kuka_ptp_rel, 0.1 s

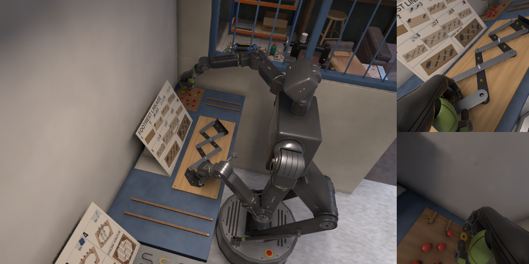R joints 94 61 -104 75 76 -47 31, 601 -447 889, 0 0 -100, 99 -17 0, 9, tips 17 30 106, 18 64 108, 7 43 74, -10 40 66, -21 39 60. L joints 2 5 0 137 -150 105 173, 347 131 830, -8 -16 -98, -87 49 -1, 12, tips 18 -28 107, 18 -64 109, 6 -45 63, -10 -43 56, -22 -42 51. Torso joints 368. Base. Camera 270 936 1950, 12 -69 -71, -98 -21 4

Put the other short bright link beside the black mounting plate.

R: GRIP(8.5)
L: PTP_REL {A1 -0.44, A2 0.02, A3 -0.02, A4 -0.21, A5 -0.10, A6 -0.59, A7 -0.29}
L: GRIP(0.0)
